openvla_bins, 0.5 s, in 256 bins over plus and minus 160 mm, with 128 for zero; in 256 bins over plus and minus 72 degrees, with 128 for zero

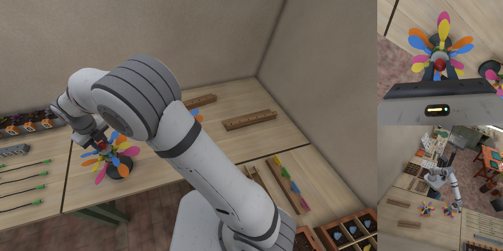R -347 79 662, 1 60 80, 51 -69 51, 28. Base. Head 11 53. Camera 801, 0 -60 -80

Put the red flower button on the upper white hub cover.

128 134 135 128 128 128 48 128 128 128 128 128
